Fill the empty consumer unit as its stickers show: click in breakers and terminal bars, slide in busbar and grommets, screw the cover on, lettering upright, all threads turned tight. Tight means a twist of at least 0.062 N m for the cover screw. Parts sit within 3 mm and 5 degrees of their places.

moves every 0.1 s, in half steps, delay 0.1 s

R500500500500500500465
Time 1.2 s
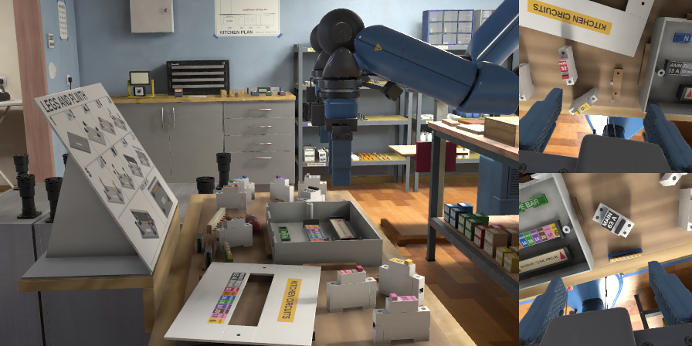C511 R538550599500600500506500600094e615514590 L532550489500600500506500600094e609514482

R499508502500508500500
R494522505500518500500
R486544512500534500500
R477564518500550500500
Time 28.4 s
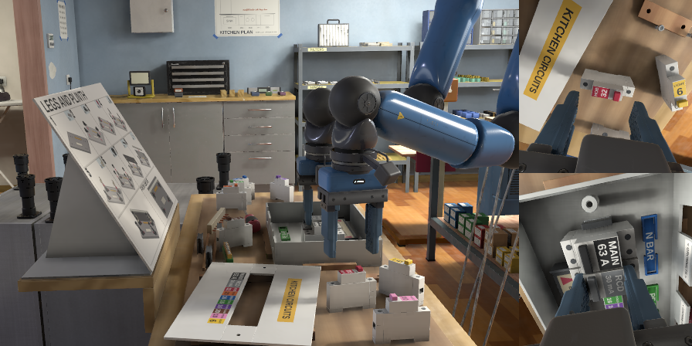C511 R530584537500600502400500495041e591529586 L535575468500600500597500523059e606536496

R502528501
R503532500
R503536500
hold
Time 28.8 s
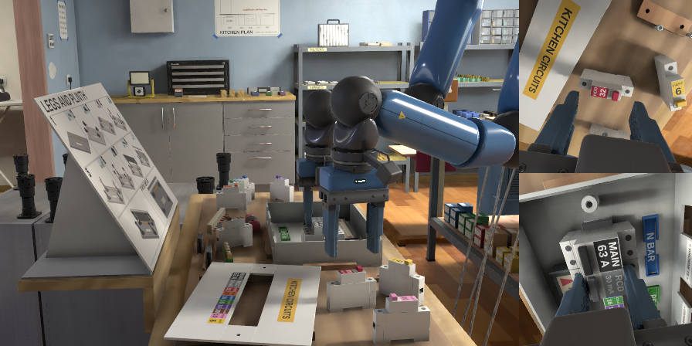C511 R530584537500600501400500495041e591529586 L535575468499600500597501523059e607536496

R503538500
hold
hold
R502528501 L495512504
R502520501500500500511 L496524509
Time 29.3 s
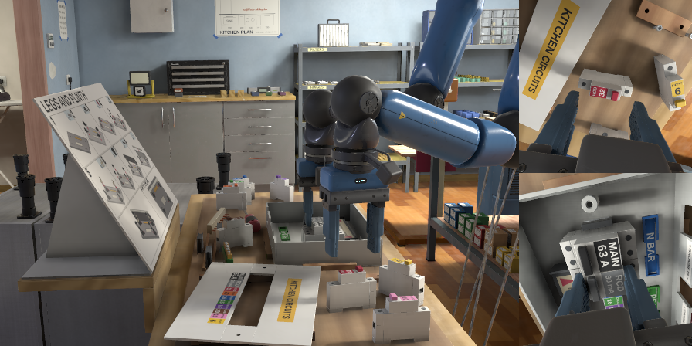C511 R530584537500600501400500495041e591529586 L535575468499600500597501523059e607536496

R502510501 L497538508
R503502500 L499546504500502500460
L500540503500502500460
R501500498 L500528500500500500460
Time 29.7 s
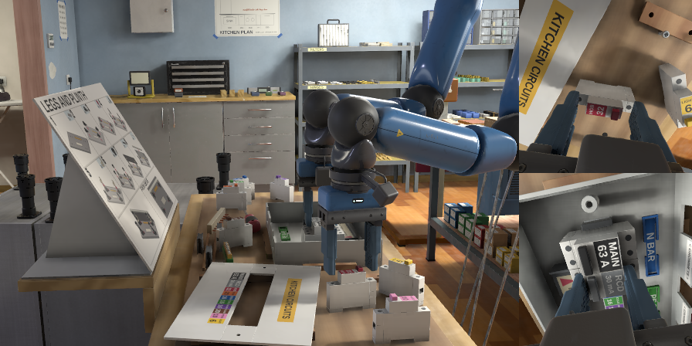C511 R530584537500600501400500495047e592530587 L535584470500600500597500522059e609537498

L501514498
hold
R500500503 L502500501500500500460
L499500502500500500490
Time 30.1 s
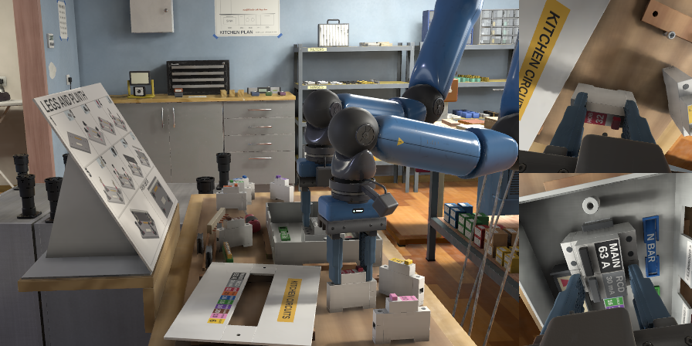C511 R530584537500600501400500495052e592530587 L535587470500600500597500522041e609537498

L499500502500500500490
L500500500500500500490
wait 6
R503500500
hold
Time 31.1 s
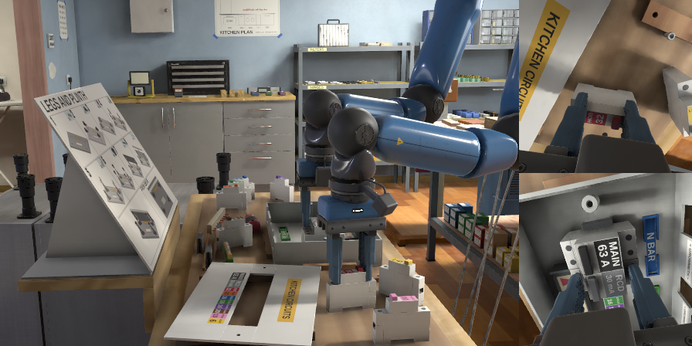C511 R530584537500600501400500495052e592530587 L535587470500600500597500522041e609537498

hold
hold
R499484502 L500482500
R496468505 L499458502
R484458525 L500432507
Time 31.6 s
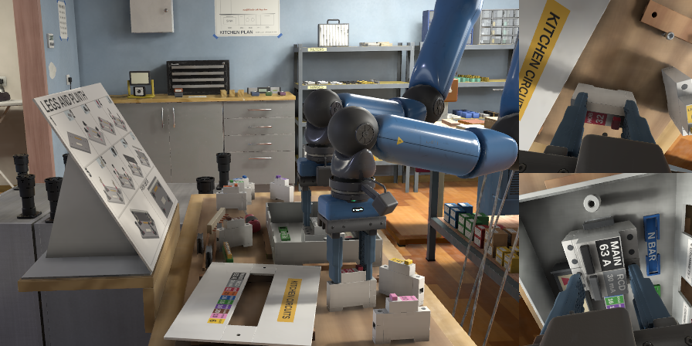C511 R530583537500600501400500495052e592530587 L535585470500600500597500522041e609537498

R470456550500500500507 L498414519499502504500
R457472573 L492414544496504515500
R447492590500502500500 L487426573493504522500
R441502598 L487450598496506519500
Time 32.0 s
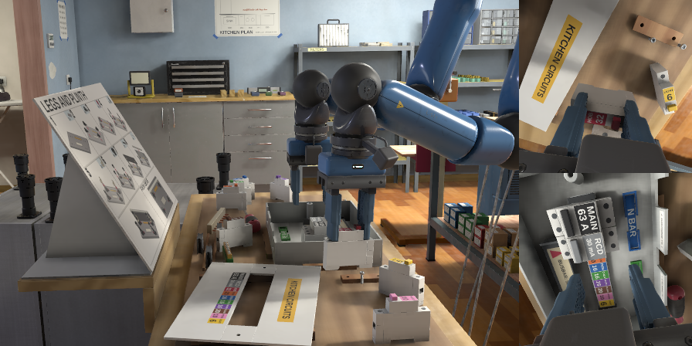C511 R524575547500600501400500495052e589530590 L534568474494600499598506521041e608537499

R441502598500502500500 L486474615502508511500
R442502597 L486488622506508505500
R442502594500502500500 L486494625506508502500
R442500594 L488496626504508501500
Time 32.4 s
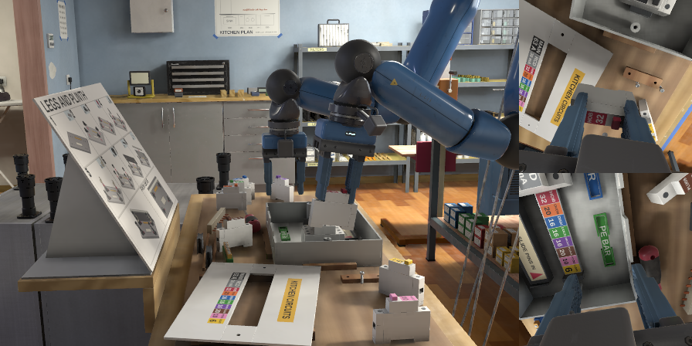C511 R511575569500600501400500496059e584529598 L531561499484599498597516516041e612538504

R442500597500502500500 L488494626504510501500
R442500597 L488494626506510499500
R442500597 L489498624505508496500
R442502597502502501500 L491514611503508490500
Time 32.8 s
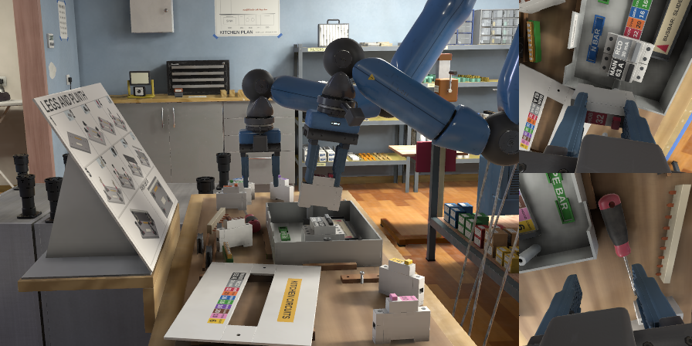C511 R498576590501600500400501497059e575525605 L528560526484599502598516510041e608537510

R443502592 L494534591499506484500
R446500585499502502500 L500560553494504481500
R453498575 L505576516494502481500
R468498556 L504568498497500488500
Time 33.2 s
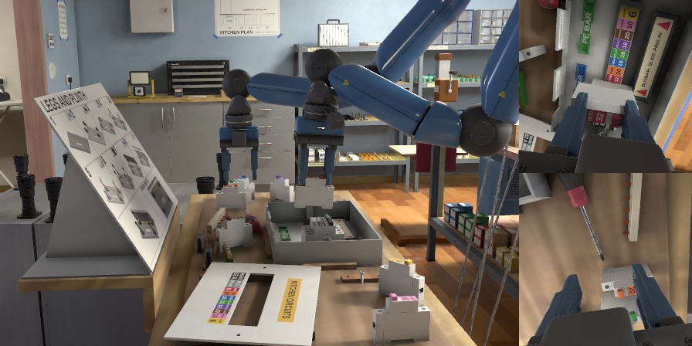C511 R485576611501600500400501499059e565518612 L527567546495600501600505505041e601534517

R479498534 L505548494
R490498517 L506524495
hold
R503500500
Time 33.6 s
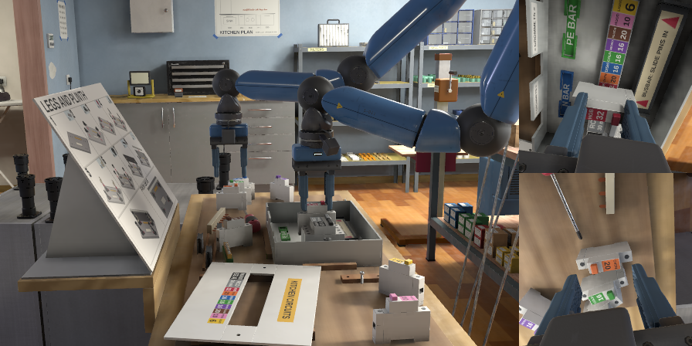C511 R479576620501600500400501499059e559513617 L528579545500600500600500505041e601535517

hold
hold
hold
L501508496
